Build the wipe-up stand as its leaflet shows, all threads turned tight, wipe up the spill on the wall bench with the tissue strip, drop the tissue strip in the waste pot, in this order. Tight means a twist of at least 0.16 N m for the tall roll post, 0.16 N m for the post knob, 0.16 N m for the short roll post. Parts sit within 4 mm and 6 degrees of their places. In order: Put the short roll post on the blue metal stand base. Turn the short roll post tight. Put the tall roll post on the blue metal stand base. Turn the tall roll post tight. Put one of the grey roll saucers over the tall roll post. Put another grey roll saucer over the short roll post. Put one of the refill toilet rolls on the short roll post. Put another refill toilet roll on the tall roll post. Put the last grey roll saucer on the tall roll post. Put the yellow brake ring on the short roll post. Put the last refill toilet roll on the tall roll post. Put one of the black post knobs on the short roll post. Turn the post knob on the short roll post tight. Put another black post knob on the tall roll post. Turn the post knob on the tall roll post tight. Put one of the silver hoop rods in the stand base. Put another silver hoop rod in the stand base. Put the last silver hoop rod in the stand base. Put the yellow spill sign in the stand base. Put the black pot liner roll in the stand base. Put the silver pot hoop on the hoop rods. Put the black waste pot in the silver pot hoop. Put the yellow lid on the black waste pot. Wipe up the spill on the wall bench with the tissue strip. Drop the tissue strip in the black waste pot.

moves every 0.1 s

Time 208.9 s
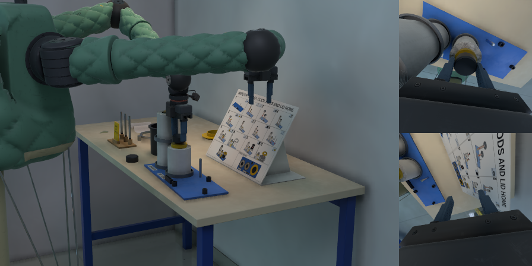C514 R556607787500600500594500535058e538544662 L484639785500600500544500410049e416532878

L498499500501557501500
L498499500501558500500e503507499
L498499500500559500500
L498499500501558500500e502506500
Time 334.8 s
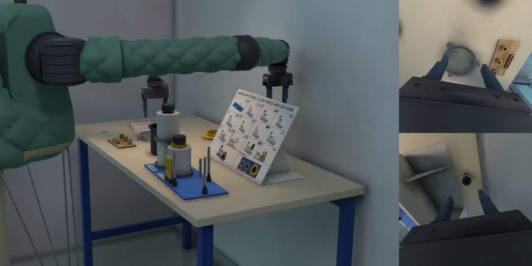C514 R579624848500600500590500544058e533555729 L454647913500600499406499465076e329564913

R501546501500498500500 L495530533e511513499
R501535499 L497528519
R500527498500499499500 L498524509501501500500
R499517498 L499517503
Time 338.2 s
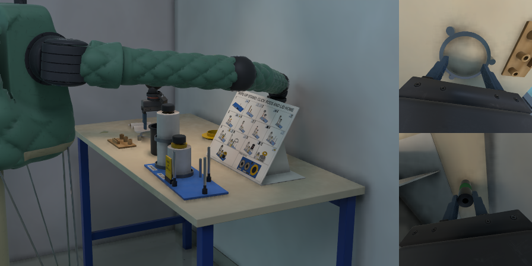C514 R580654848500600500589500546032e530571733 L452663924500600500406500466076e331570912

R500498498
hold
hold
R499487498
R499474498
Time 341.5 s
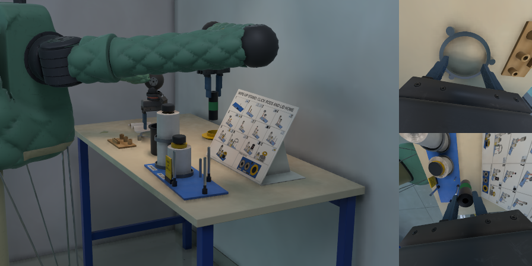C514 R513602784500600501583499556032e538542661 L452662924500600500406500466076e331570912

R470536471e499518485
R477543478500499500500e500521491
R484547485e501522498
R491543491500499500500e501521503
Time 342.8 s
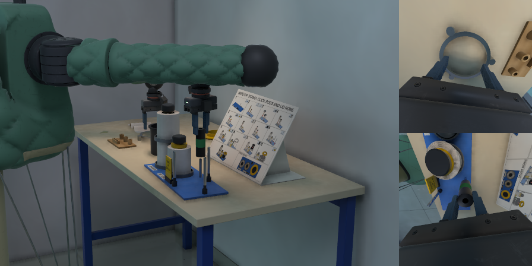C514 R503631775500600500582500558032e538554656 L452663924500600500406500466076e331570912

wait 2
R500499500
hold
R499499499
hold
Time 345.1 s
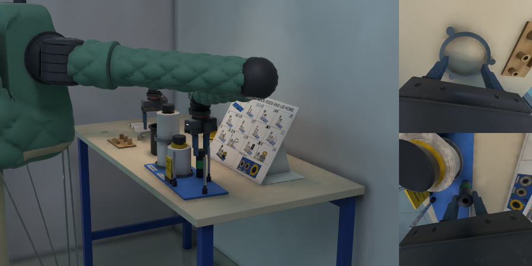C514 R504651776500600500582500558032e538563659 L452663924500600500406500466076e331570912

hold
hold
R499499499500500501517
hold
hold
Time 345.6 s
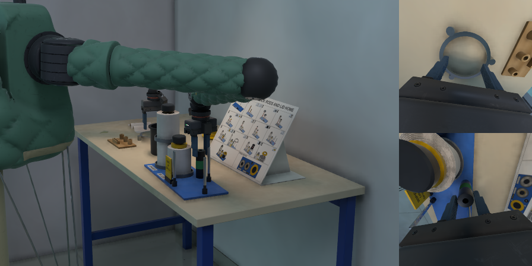C514 R503651776500600500582500558048e538564659 L452663924499600500406500466076e331570912

hold
hold
hold
R500489499
R501477498500500500516
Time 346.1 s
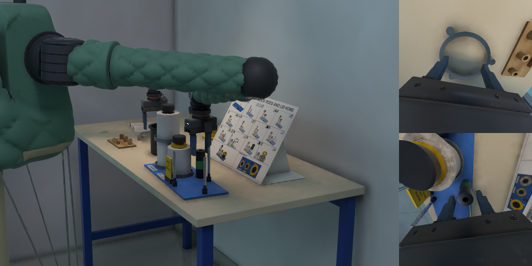C514 R504649776500600500582500558049e538563658 L452663924499600500406500466076e331570912

R504465497
R510461494500500499540
R523464489e497484485
R536473483500500500529e495487478
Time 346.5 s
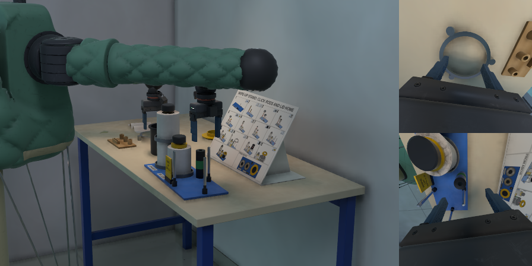C514 R510635773501600500582500558099e537557653 L452662924500600500406500466076e331570912

R544483480e493492475
R548491479
R547496479
R547498480
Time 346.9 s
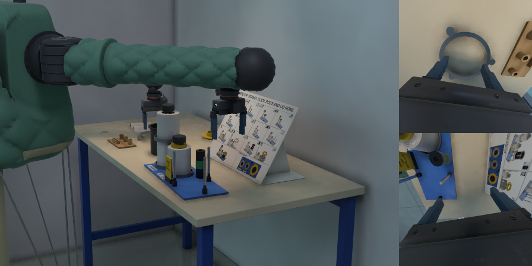C514 R530631765500600500582500558109e534555641 L452663924499600500406500466076e331570912

R544499481
R538499483
R530499485e498499496 Le508503500
R523499488
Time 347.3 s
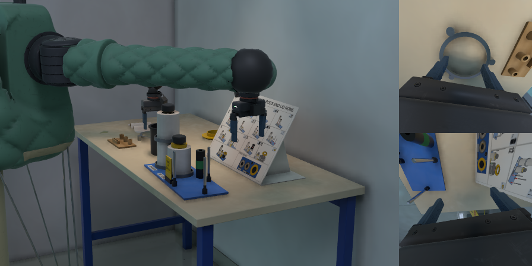C514 R545632758500600500582500558109e531555634 L453663924499600500406500466076e331570912

R516499493
R509498496
hold
hold
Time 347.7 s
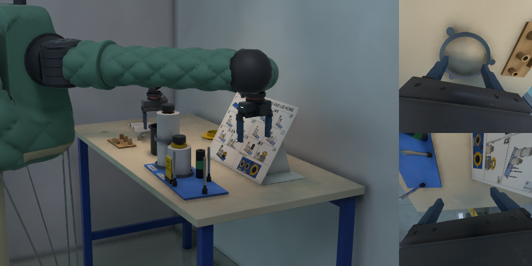C514 R549632757500600500582500558109e531555633 L453662924499600500406500466076e331570912

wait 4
R499498500
hold
hold
R499499500
L499499500
L499503501
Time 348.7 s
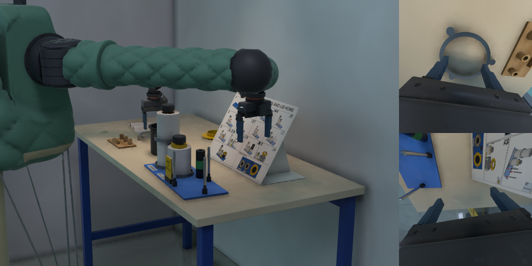C514 R549632757500600500582500558109e531555633 L453663924499600500406500466076e331570912

L498508502
L498516502
L498520501
L499518500
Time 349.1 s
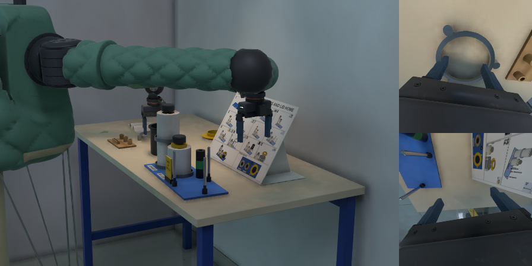C514 R549632757500600500582500558109e531555633 L452670925499600500406499466076e332573912

L499513500500500499523
L499505500
hold
hold
hold
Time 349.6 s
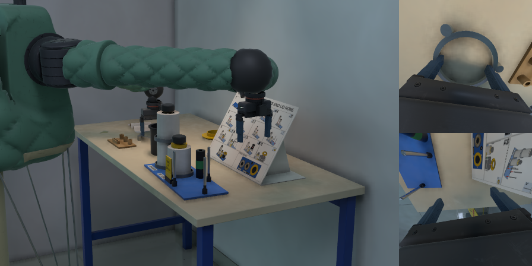C514 R549632757500600500582500558109e531555633 L452672925500600500406500466096e332574912

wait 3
L499499500
hold
hold
L499487500e508495500
L499474500500501500500
L500458500500502500500
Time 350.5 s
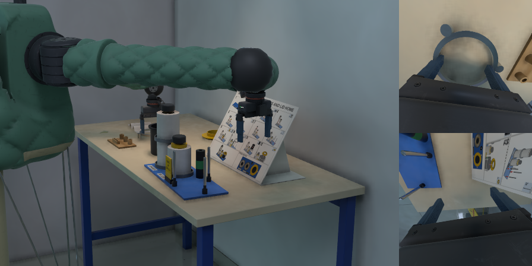C514 R549632757500600500582500558109e531554633 L452668925500600500406500466096e332572912

L499451500500503500500
L499442500500503500500e500480502
L499440499500504500500e500479501
Re503503507 L500440499500504500500e501480501
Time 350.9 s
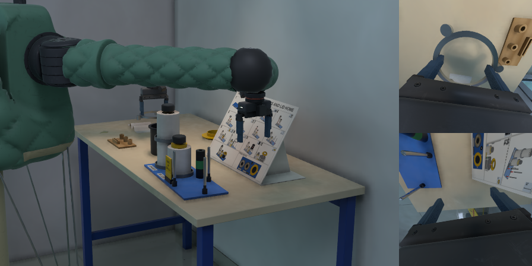C514 R549632757500600500582500558109e531554633 L452646925500600500404500471096e328563913

L500441499500504500500e504479501
L500443496500504500500
L503439490500504500500
L505448477500504500500
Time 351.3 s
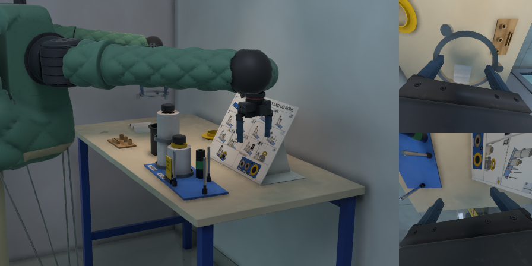C514 R549632757500600500582500558109e531555633 L452623923500600500403500476096e326555913

L508457464499504500500
L511470453499504500500e519490500
Re504500506 L513480448500504501500e525491499
L514488445500504500500e527494499
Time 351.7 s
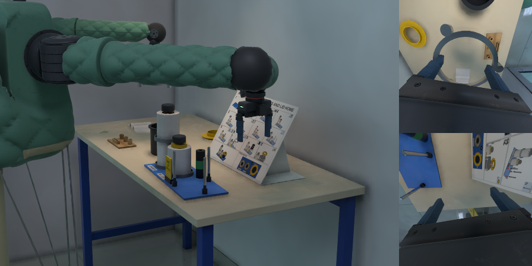C514 R549631757500600500582500558109e531553633 L457609906500600500402500482096e330549913

L514494444500504500500e530498498
L515492442500504500500
L514495442500504500500
L514494444499504500500
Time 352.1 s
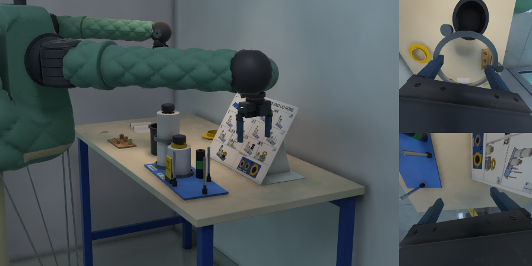C514 R549632757500600500582500558109e531555633 L464607882500600501401500487096e340548912

L514495443499504500500e536498496
L513495442499504500500e540498494
L513495443500504500500e540497493
L513496444500504500500e542499491
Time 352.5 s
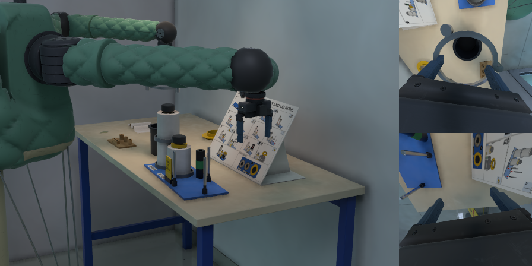C514 R549632757500600500582500558109e531554633 L470606859500600500400500493096e354546910

L514495443500504500500e545498489
L514495443499504500500e545501488
L513495443499504500500e544500487
L513496444499504499500e545499484
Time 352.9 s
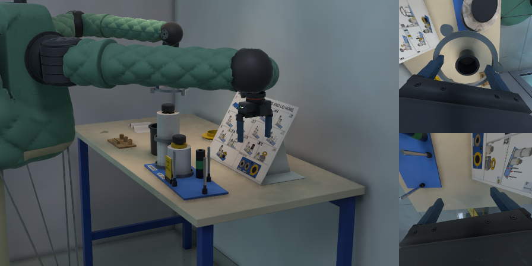C514 R549632757500600500582500558109e531554633 L476604835499600500400499499096e372544906

L513495445500504499500
L513494443500504500500
L513494444500504500500
L514495444500504500500e548500475
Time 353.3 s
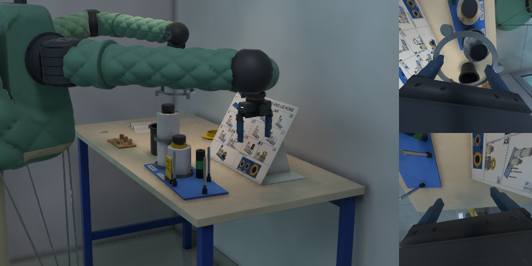C514 R549632757500600500582500558109e531554633 L482603812500600500400500504096e390543898

L514495443500504500500e548497472
L513495444499503499500e546498470
L513495443499504499500e546501468
L513494445500504500500e545502466
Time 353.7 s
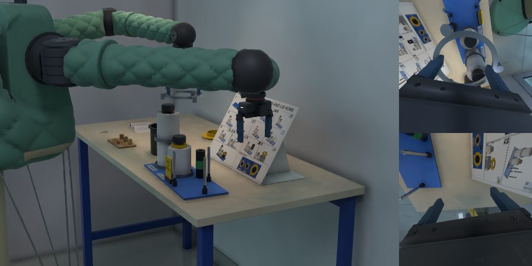C514 R549632757500600500582500558109e531554633 L489601788500600500400500509096e409541886

L513495444500504500500e544502464
L513497443500504500500e543501461
L513501444499504499500e540503461
R498498500 L512513449500504499500
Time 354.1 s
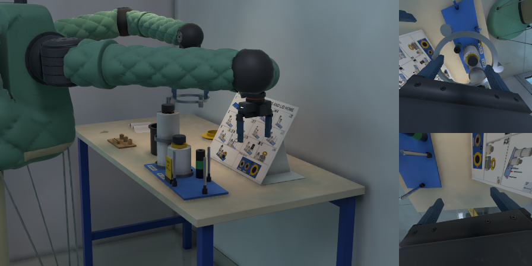C514 R549632757500600500582500558109e531554633 L495601765500600500401500515096e426540870

L510526456500504500500
L506540469500504500500
L503549481499504499500
L501550491499503499500e510532489
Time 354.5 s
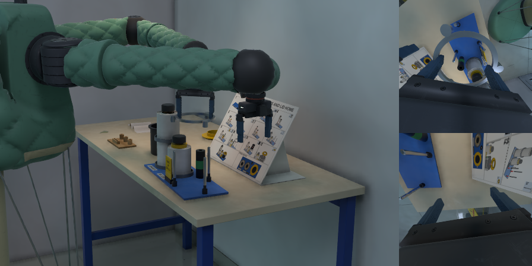C514 R549632757500600500582500558109e531554634 L499616751500600500402500521096e436549860

L499547496500503500500e507528493
L498536499500503500500e504522495
L498528499
L499517500500501499500
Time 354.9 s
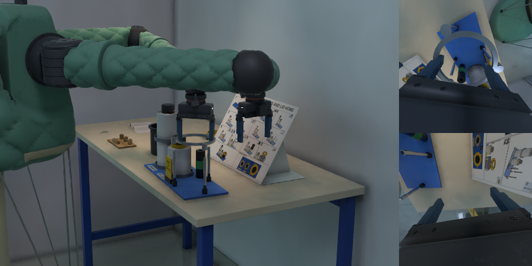C514 R549632757500600500582500558109e531555633 L499633750499600500403499525096e438558858

L499510500
L499504501
hold
hold
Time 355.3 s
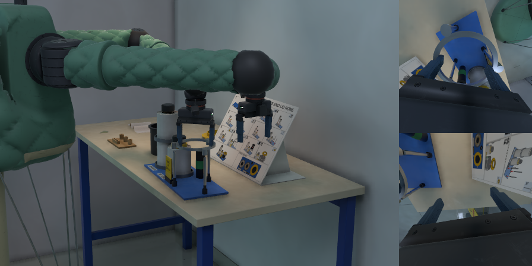C514 R549632757500600500582500558109e531555633 L499636750500600500403500525096e438559858

hold
hold
L498498500
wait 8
L499501500
L500503500500501500500
L499506499
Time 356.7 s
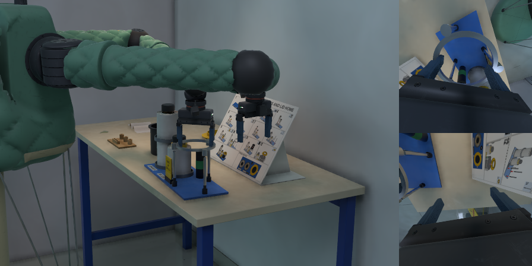C514 R549632757500600500582500558109e531555634 L499637750500600500403500525096e438560858

L499507500
L499508500
L499508500
L498505500
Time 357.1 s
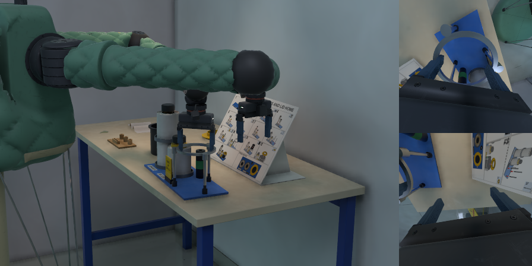C514 R549632757500600500582500558109e531555634 L500641750500600500403500526096e438562857

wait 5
L498500500
hold
hold
L498500500500500500490
L498500500500500500490
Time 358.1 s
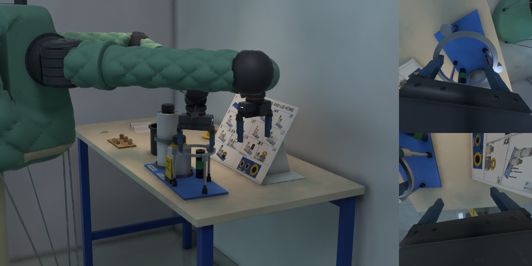C514 R549632757500600500582500558109e531555634 L499642750500600500403500526096e438563857

L498500500500500500490
L499499500500500500490
hold
hold
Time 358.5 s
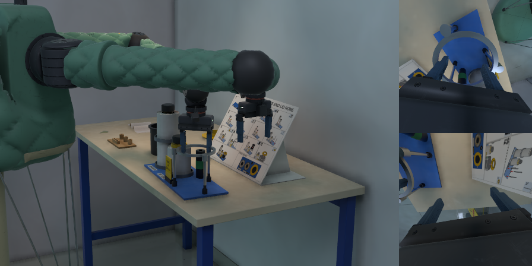C514 R549632757500600500582500558109e531555634 L499642750500600500403500526076e438563857

hold
hold
L498487500
L499475502
L501468514
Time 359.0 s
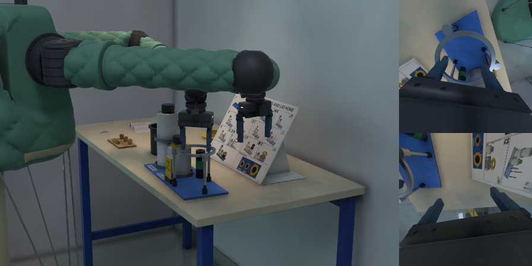C514 R549632757500600500582500558109e531555634 L499638750500600500403500526076e438561858

L504470527500499500496
L507479542e482489523
L509490551500499500494e479496526
L509497556e476501528
